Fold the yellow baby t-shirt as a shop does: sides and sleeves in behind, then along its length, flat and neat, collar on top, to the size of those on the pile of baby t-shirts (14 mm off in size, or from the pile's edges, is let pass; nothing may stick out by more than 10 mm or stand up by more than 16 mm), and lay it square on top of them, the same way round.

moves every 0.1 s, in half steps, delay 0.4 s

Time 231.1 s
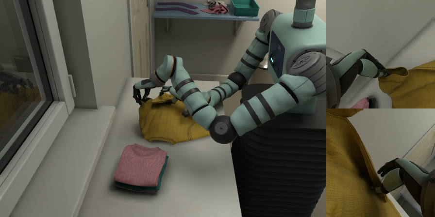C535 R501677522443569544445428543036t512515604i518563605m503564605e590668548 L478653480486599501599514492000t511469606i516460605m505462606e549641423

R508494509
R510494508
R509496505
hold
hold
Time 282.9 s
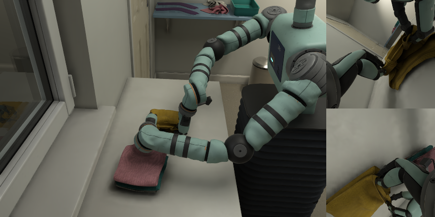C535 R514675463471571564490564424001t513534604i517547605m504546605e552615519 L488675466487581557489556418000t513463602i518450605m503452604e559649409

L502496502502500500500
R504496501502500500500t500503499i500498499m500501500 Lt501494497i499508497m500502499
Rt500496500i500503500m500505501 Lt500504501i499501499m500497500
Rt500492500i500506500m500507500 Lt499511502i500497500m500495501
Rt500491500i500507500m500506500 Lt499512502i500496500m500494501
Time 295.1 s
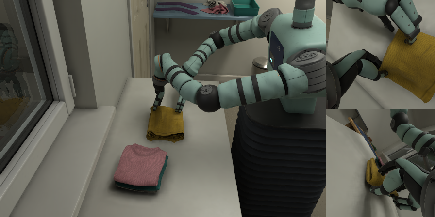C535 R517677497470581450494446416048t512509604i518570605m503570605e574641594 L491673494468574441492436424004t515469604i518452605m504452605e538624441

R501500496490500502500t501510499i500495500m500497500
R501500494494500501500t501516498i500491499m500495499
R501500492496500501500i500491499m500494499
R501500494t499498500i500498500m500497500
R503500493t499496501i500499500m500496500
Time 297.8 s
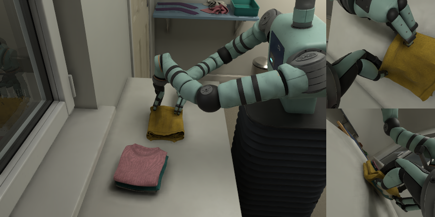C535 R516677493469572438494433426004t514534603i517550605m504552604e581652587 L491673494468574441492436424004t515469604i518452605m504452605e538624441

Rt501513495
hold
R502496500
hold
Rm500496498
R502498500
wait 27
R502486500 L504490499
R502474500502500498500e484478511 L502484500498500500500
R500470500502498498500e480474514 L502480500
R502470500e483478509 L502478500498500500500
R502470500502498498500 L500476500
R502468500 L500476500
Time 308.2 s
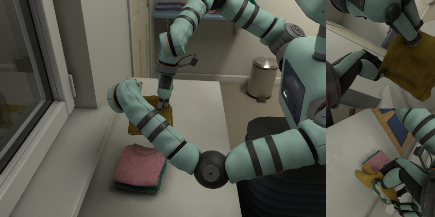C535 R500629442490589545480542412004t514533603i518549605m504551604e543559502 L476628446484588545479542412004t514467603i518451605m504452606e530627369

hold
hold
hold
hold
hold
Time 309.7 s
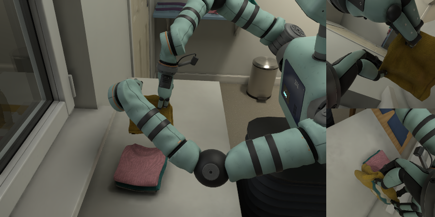C535 R500629441490589545480542412004t514533603i518549605m504551604e544559502 L476629446484588546479542412004t514467603i518451605m504452606e530627368

R507496529 L509496529 B501515500
R507496529 L507496529 B501515500
R507496529 L507496529 B501515500
R507498529 L509498529 B501515500
R507498527 L507496527 B501514500
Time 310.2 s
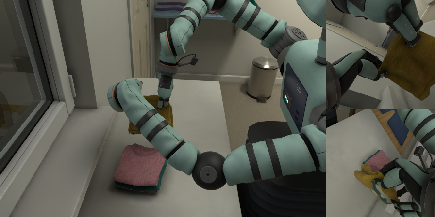C535 R500629441490589545480542412004t514533603i518549605m504551604e545559501 L476629446484588546479542412004t514467603i518451605m504452606e528626365

R508496523 L506496525 B501513500
R506496523 L508498521 B501511500
R505498519 L507498517 B501510500
R505498515 L505496515 B501508500
R504496510 L504496511 B501505500
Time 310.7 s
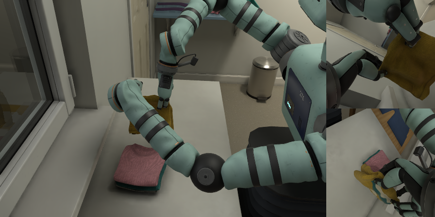C535 R500629441490589545480542412004t514533603i518549605m504551604e547559500 L476628446484588546479542412004t514467603i518451605m504452606e527625363

R503496506 B500503500
L505496503
R504496501
hold
hold
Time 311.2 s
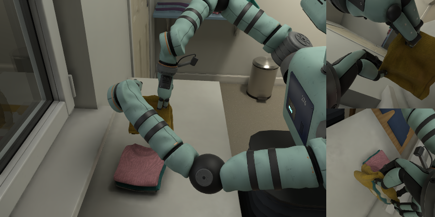C535 R500629441490589545480543412004t514533603i518549605m504551604e547560500 L475629446484588546479542412004t514467603i518451605m504452606e527624361

hold
hold
hold
hold
hold
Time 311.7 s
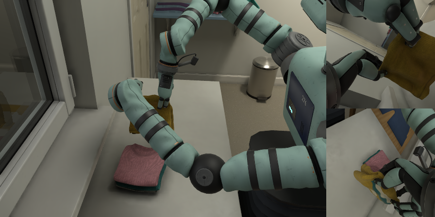C535 R500629442490589545480543412004t514533603i518549605m504551604e547560500 L476629446484588546479542412004t514467603i518451605m504452606e527624361

hold
hold
hold
hold
R500506500506500499500 L500506500506498501500
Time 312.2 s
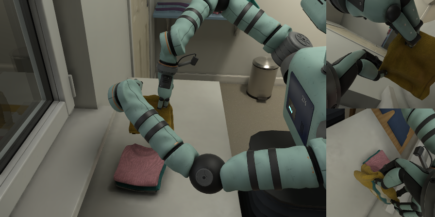C535 R500629441490589545480543412004t514533603i518549605m504551604e547560500 L476629446484588546479542412004t514467603i518451605m504452606e527624361

R496516503510500498500 L498518498510498500500
R496520501512500498500 L496522499512498500500
R496520501512498498500 L496520499513496502500
R496518499512498498500 L498518498513496502500
R498518498512498498500 L500518498512496500500e508518497
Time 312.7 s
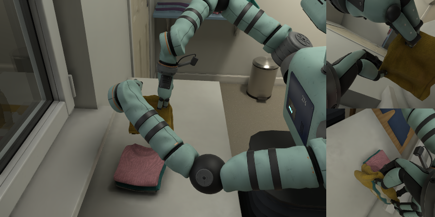C535 R499631442491587548481546413004t514533603i518549605m504551604e546560498 L475631446484586549480546413004t514467603i518451605m504452606e528627361

R498518498510500500500 L497518496512496500500e507514493
R497518496510500500500 L497518494511496502500e507514495
R497518494510498500500 L497518494510498500500e508516499
R497516494510498500500t501515494 L499516494510498500500t501485494e508516501
R499514494508498501500 L499514492508496501500
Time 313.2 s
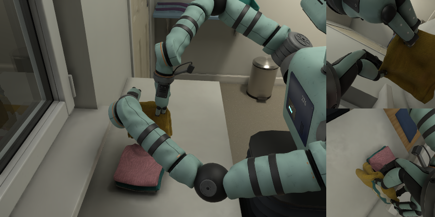C535 R498636442492582556483554418004t514533603i518549605m504551604e543562492 L474636447482580557482554418004t514467603i518451605m504452606e531633360

R501508492506498499500 L501508492507496503500
R502506486504498499500i499489496m500496499 L504506487505496503500
R501504482504500499500 L503502481504496501500e503508481
R502502475 L500502474504498501500e500504474
R501502469502500500500 L501502471504498501500e502506475
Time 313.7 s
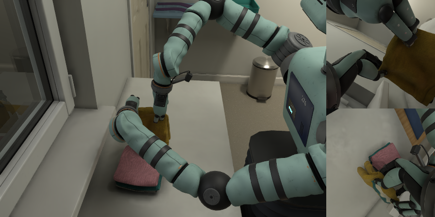C535 R497641441492577563484562423004t514533603i518549605m504551604e540563487 L472641445479575563485561423004t514467603i518451605m504452606e533638359

R499502470t501516494 L501502469502498502500
R501502469502498502500 L501502469502498502500
R501502471i500489496m500496498 L501502471
R500502474502500500500t501516493i500488496 L500504474502500500500
R498504474m500495498 L498504474
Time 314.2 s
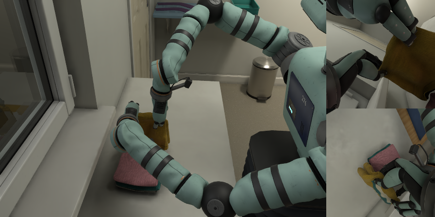C535 R496643435492576565485564424004t514533603i517548605m504550604e537565480 L472643439477572565486564424004t514467603i518451605m504452606e535641352

R498506474t501517493 L498504474502500500500
R498506474 L498506474
R498506474 L497506472
R498506474502498500500 L498506474
R498506478 L498506476502498500500
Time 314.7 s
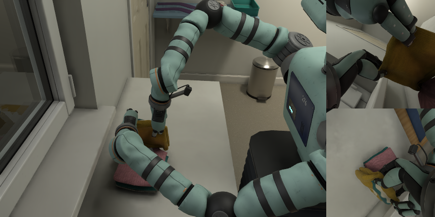C535 R495645427492575566485565425004t514533604i518548605m503550604e535567472 L471644431476571566486565425004t514467603i518451605m504452606e536643347

R500504486 L500504486
R501500496500500502500 L501500496500500500500
L502496502
hold
hold
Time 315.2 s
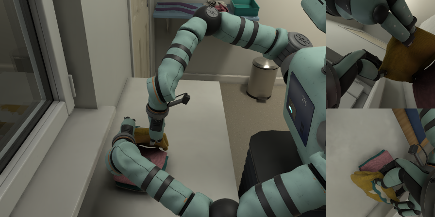C535 R494647421492574567486566426004t514533604i518548605m503550604e534570466 L470647425476570567487566426004t514467603i518451605m504452606e537644344

hold
hold
hold
hold
hold
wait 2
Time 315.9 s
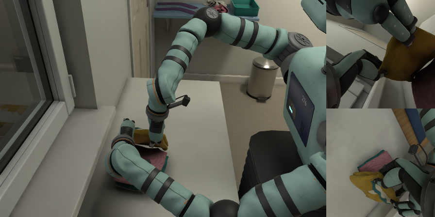C535 R494647421492574567485566426004t514533604i518548605m503550604e534570466 L470647425476570567487566426004t514467603i518451605m504452606e537644344

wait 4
R502500498 L501500496
R501502492 L500502490
R500506486502500500500 L499504484
R501508482 L499506482502500500500
R499508480 L499510480
R498510478500500500500 L499510480
R498512478 L498512478
R498514478502500500500 L498516476
R498518476 L498518476502500500500
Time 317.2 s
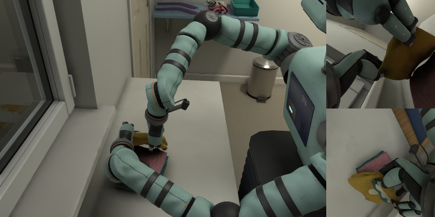C535 R493649417492573568485566427004t514533604i518548605m503550604e533572461 L469649421476570567487566426004t514467603i518451605m504452606e538645343

R498520476 L498518476
R498520476 L500520478
R498522478502500502500e502524465 L500522478502500502500
R499524480 L498522478
R501522480 L499522480
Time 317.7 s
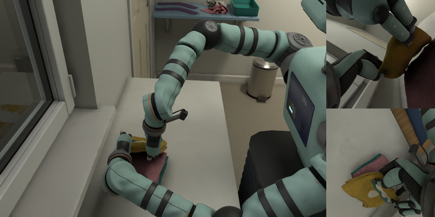C535 R492654411493572569486567427004t514533604i518548605m503550604e532578454 L468654415476569568487567427004t514467603i518451605m504452606e539646341

R501522480500500500500 L499520482502500500500
R499520482502500500500 L499520484
R500520486 L500520486502500500500
R502518487502498500500 L502518486
R502516487 L502516487
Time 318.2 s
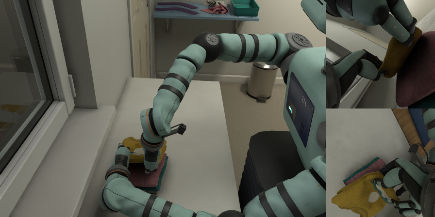C535 R491661404493571570485568428004t514533604i518548605m503550604e533585446 L466661408476568569486568428004t514467603i518451605m504452606e540648340

R500514490 L500514488
R501512492 L501510492
R501508494i498488495 L501508494
R501504496 L501504496
hold
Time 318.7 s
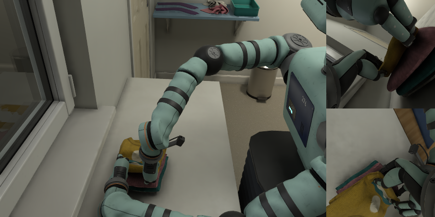C535 R490667400493570571486570430004t514533604i518548605m503550604e534592440 L466667404476567570487569429004t514467603i518451605m504452606e541648340

hold
hold
hold
R502494502
R503488504 L503490504
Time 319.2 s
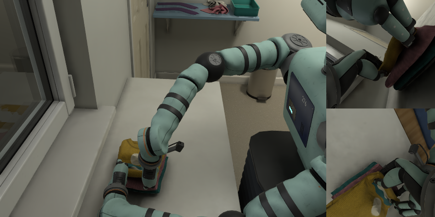C535 R490669399493570571486570429004t514533604i517548605m503550604e535594438 L465669402476567570487569429004t514467603i518451605m504452606e540648340

R503482504 L503482504
R503476506 L505474505
R505472507 L505470505
R506470509 L505470507
R504468510 L504468510
R504468511 L504468511
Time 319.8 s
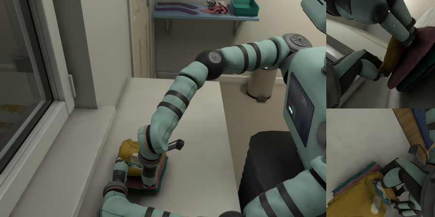C535 R490666399493570571486569429004t514533604i517548605m503550604e534592439 L465666403476567570487569429004t514467603i518451605m504452606e541648339

R505468515e500474512 L504468513
R505470517498500500500 L505470515
R507474515 L505474515
R506480513 L507480515498500500500
R504484511 L506482511
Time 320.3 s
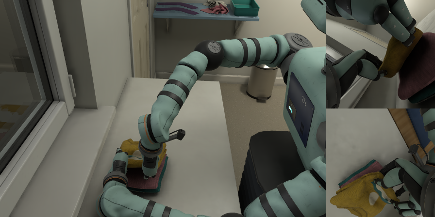C535 R490657402492571570486569429004t514533604i517548605m503550604e534585443 L466657406476567570487569429003t514467603i518451605m504452606e540647338

R503490508 L503490506
hold
hold
R502498498 L502498498
R499500494 L501500494
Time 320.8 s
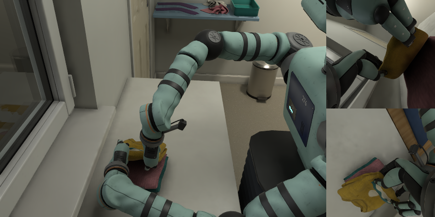C535 R491654404493571570486569429004t514533604i517548605m503550604e533580447 L466654408476568569487568428004t514467603i518451605m504452606e540646338

R499502492 L500502490502500500500
R500506490502500500500 L500504490
R500508488 L500506490502500500500
R500510488502500502500 L500510488
R500512490 L500514488502500500500
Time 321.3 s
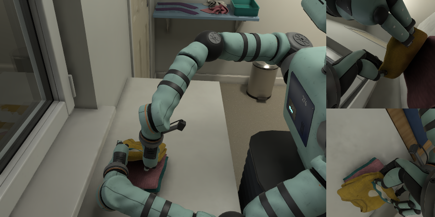C535 R490655403493571570486569429004t514533604i517548605m503550604e534581445 L466655406476567570487569429003t514467603i518451605m504452606e540646338

R500516490502500500500 L500514490
R501518492 L501516492502500500500
R503518491 L501518494
R501516494502500502500 L501518494
R501516496 L501514494502498500500
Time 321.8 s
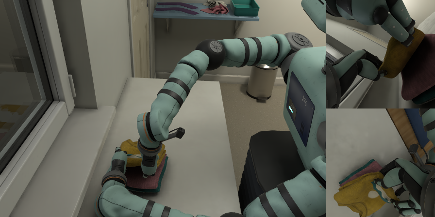C535 R489659399493569572486571431004t514533604i517548605m503550604e535587440 L465659403477566571487570430003t514467603i518451605m504452606e540647338

R503514495 L501512496
R502512498 L502512498
R502510500502500500500 L502510498
R502508500 L502508500
Re502520498
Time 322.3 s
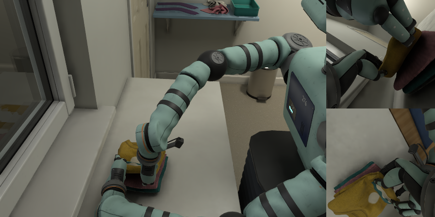C535 R489664397493568573486571431004t514533604i517548605m503550604e536593435 L465664401476565572488572431003t514467603i518451605m504452606e540647339

R504498501
L504496501
L504496501502500500500
hold
hold
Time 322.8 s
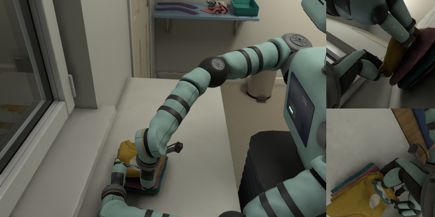C535 R489666397493568573486572432004t514533604i517548605m503550604e536596434 L465666400476565572488572431003t514467603i518451605m504452606e540647339

hold
hold
hold
R505496505
hold
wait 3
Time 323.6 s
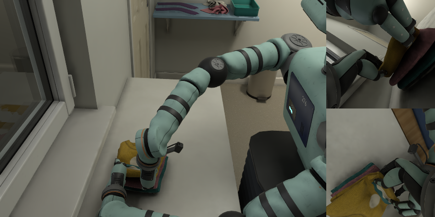C535 R489666397493568573486572432004t514533604i517548605m503550604e536596435 L465666400477565573488572432003t514467603i518451605m504452606e540648339

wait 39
R503494504t501517493 L503492504
R503492504t501511496i501492497m500497499 L503488506t500491497i499509497m500504498
R502494502498500500500t500499499i501501499m500502500 L503490504498500500500t499502500i499499499m500497499
R502496500496500501500t499495500i501503500m500502501e499512508 L502496500494500501500t499505501i499498500
R504496497494500501500t499488500i500509500m500507500 L504498497492500501500t499512501i500491500m500492499
R504498497490500502500t499492501i500505501m500503501 L504496497492500503500t499507501i500495500m499496500
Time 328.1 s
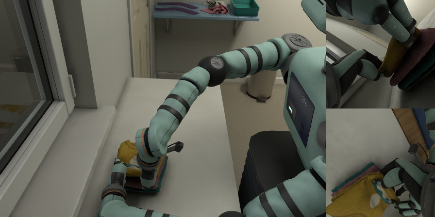C535 R489666397493568573486572432004t514533604i517548605m503550604e536595435 L465665401477565573488572432004t514467603i518451605m504451606e540647339

R502498498488500502500t499490500i500508500m500507500 L501496496490500504500t500510500i500492500m500493500
R502496498488500502500t500497500i500502500m500502500 L501498494488500502500t500503500i500498500m500498500
R501496496488500502500t500494500i500506500m500507500 L501496494488500502500t500506500i500494500m500493500
R501496494490500504500t500499500i500502500m500502500 L501496494488500502500t500501500i500498500m500498500
R503496491490500504500t500494500i500507500m500507500 L503494491490500502500t500506500i500494500m500493500
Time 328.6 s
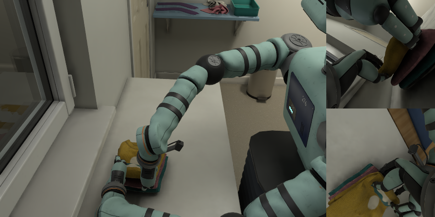C535 R489666395492573568485566427024t512521604i518557605m503557605e535596439 L464666399475570567487566426024t513479604i518442605m503443605e540647338

R503494493490500502500t500498500i500502500m500502500 L503494491492500501500t500502500i500498500m500498500
R501494494490500502500t500494500i500505500m500505500 L501494494492500501500t500506500i500495500m500495500
R501494494490500502500 L501494494490500502500i500496500
hold
hold
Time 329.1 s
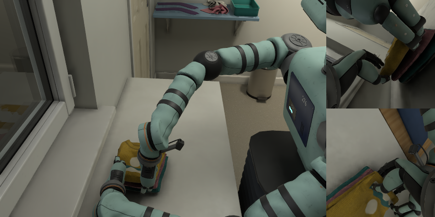C535 R488666393491579561484559421035t512516604i518563605m503563605e533594442 L464666397474575560486559420035t512484604i518437605m503437605e540646335

hold
hold
R503498506506496501500i500501500m500501500 L504498501510500498500t500499500
R506500509512494500500 L504498501520500497500
R506502511516496499500 L505498503522500496500i500502500m500501500
R506502509516498499500t500501500i500499500m500499500 L505498507522500496500t500498500i500503500m500502500
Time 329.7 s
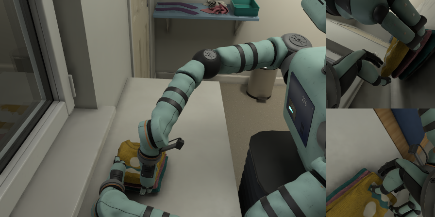C535 R488666392490581558484556419042t512512604i518566605m503566605e533594444 L464665396474577558486556418042t512488604i518433605m503434605e539645334

R506500509514500498500i500499500 L506500509518500497500t500496500i500502500m500501500
R506498509512500498500t500503500i500497500m500497500 L506500509514500498500t501491499i500505499m500502499
R506498509508500499500t501505500m500498500 L506498509508500499500t501500500i500501500m500501500
R507498507t500502500m500498500 L505498507504500499500t500496500i500504500m500502500
R505500505t500502500i500498500 L505498507t500500501i500501501m500501501
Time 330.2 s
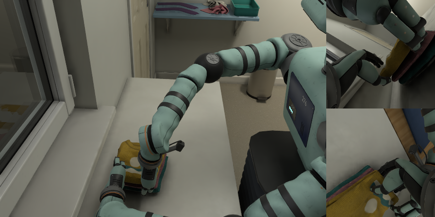C535 R489666395490572569487567427041t512513604i518566605m503566605e535596439 L465666397477565572488572431037t513485604i518436605m503435605e540647337

Rt500507499i500494499m500497499 L505500505498500500500t500497500i500504500m500504500
R502498500498500500500t500504500i500495500m500495500 Lt500497500i500504500m500505500
R504498499t500504500i500497500m500498500 L504498499498500500500t500496500i500506500m500505500
R504498499498500500500t500499500m500499500 L504498499496500501500t500496500m500505500
R502498500496500501500t500503500i500495500m500495500 Lt500496500i500504500m500505500
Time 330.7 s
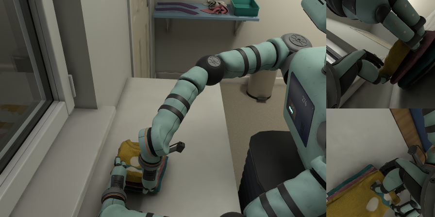C535 R489667396490570570487569429033t513517604i518562605m503563605e535597438 L465666399477563574488573433031t513481605i518439606m504437605e541648339

Rm500495500 Lt500496500i500503500m500505500
R504496501i500495500m500495500 L502494500498500502500t500494498i500505498m500502499
R504494499498500502500t500503500i500496500m500495500 Lt501486496i499510497m500504499
R502494500496500503500t500503500i500495500m500495500 L504496499496500501500t501482494i499513496m500505498
R502494500t500503500i500495500m500495500 Lt501486495
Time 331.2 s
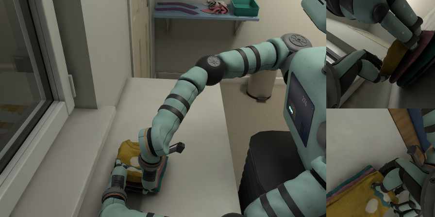C535 R489667395490572569487567427021t513522604i518555605m503557605e535597438 L465667399477565572488572432017t513475604i518447605m504446605e541648338

R504494501498500500500t500503500i500495500m500495500 L502494502498500500500t501488496m500504499
Rt500504500i500495500m500495500 L502494502498500500500t502487495i500510496
R502496502i500494500m500495500 Lm500504499
R502494502t500504500i500494500m500495500 L502496502498500500500i500511496
Rt500505500i500493499m500494500 Lt501486495
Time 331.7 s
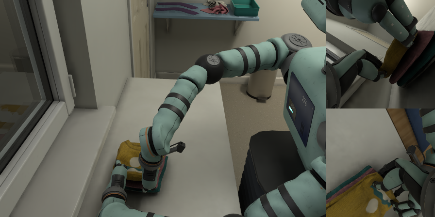C535 R489667394489573567486566426012t513525604i518549606m503550605e534596439 L465666398476566571487570430006t513468603i517452604m504449604e541648338

Rt500506500i500493498m500494500 Lm500504499
Rt500504499i500493498m500493499 L504496501i499512496
Rt500508498i499494498m501497498
Rt501517495i498490496m501494497 Lt501485494m500504498
Rt502524492i497486494m501493496 Li499513495m500505498
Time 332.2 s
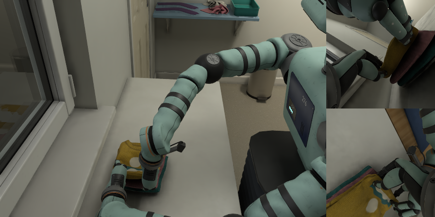C535 R489666394489573567486566426006t513526606i518544606m503544606e534596439 L465666398476567570487570429005t513468603i518452605m503450604e541648337

Rt502525491i498485493m501492496
hold
Rt502525491i497485493m500491495 Lt501484494
hold
Rt502525491
Lt502483493
L502494502
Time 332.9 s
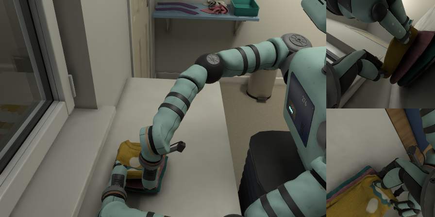C535 R489666394489573567486566426004t513526605i517542605m505543606e534596439 L465666398476567570487570429004t513469603i517452605m503452604e541648337

R503492504 L502490502
R503486504502500500500 L503486504502500500500
R503482506 L505484503
R505482505502500500500 L505482505504500499500
R505480507504500499500 L505480507e495494497
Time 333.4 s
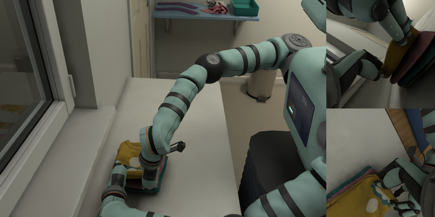C535 R489666394489573567486566426003t513527606i517542606m501543606e534595439 L465666398476567570487570429004t513469604i517452605m503452604e541648337

R506480509504500499500 L506480509504500499500e495494497
R506482509504500499500 L506482509506500499500e496498503
R506484511506500499500 L504482511506500501500
R505484515506500499500 L504482513504500501500
R505484517506500499500m503492496 L507484515504500499500
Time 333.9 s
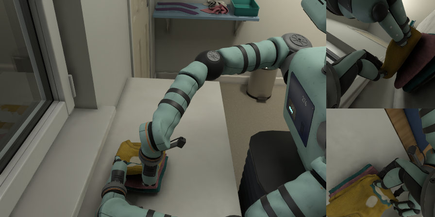C535 R490661396489571570487568428003t513527606i517542606m501543606e534593440 L466661400477565573488572432004t513469604i517452605m503452604e541647336

R507486515 L507488517506500499500
R506490513504500499500 L507490515
R504492513504500499500 L504490511504500499500
R504492511 L504492510
R505494507502500500500
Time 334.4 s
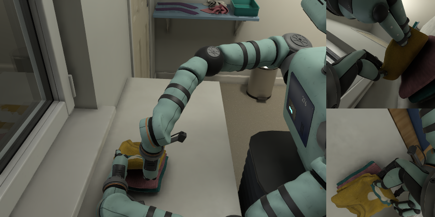C535 R491658399490568573488572432004t513526606i517542606m503543606e534590441 L466658403477561576488576436004t513468604i517452605m503452604e541648338

hold
hold
R503492506 L505492505
R504486510502500500500 L506486509502500500500
R504482513 L504482513504500499500
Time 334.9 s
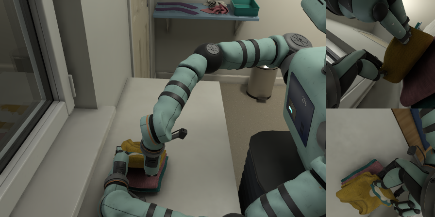C535 R491657401490566574488573433004t513526606i517542605m504543606e533589442 L467657405477560577488577437004t513468603i517452605m503452604e541649338

R505480515502500500500e499486504 L505480515
R505478517504500499500e501482506 L505478517504500499500
R507476519506500499500 L507476519504500499500
R508476523 L508474523504500499500
R508474525504502499500 L508472525504500499500
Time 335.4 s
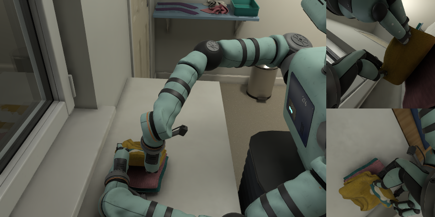C535 R491654403490565575488574434004t513526606i517542605m504543606e533586444 L467654407478559578489578438004t513468603i517452605m503452604e541649339

R506474525506500499500 L506474525506500499500
R507474527506500499500 L506474525
R509476527504500499500 L509476527504500501500
R509476527504500499500 L509478527504500501500
R507478527504500499500 L507478527504500499500
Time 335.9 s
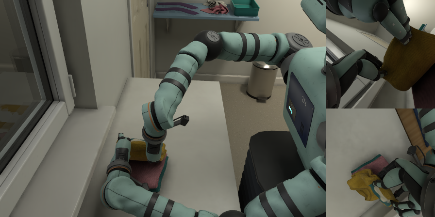C535 R492648409491562578489577438004t513526606i517542605m504543606e533580448 L468648413478555580490581442004t513468603i517452605m503452604e541649341

R506480525504500499500 L506478525504500499500
R506482523504502499500 L508482523504500499500
R506484521504502499500 L508484521504500499500
R505486517 L505486517
R506490513502500500500 L504488513
